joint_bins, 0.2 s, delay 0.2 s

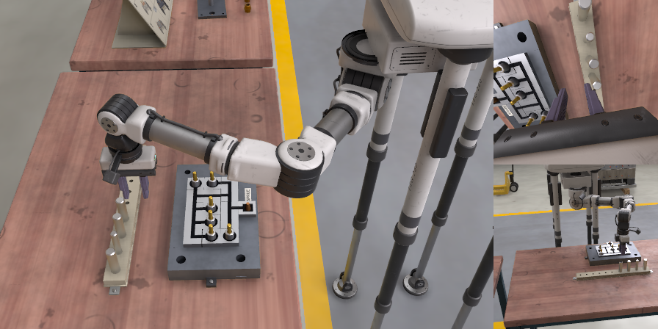R joints -61 95 83 87 -95 -98 67, 778 172 982, 0 0 -100, 100 -4 0, 33. Torso joints 640. Base. Camera 582 1038 1895, -4 -71 -70, -100 7 -1

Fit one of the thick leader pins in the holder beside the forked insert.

132 126 129 123 130 129 128 76 128 128 128 128
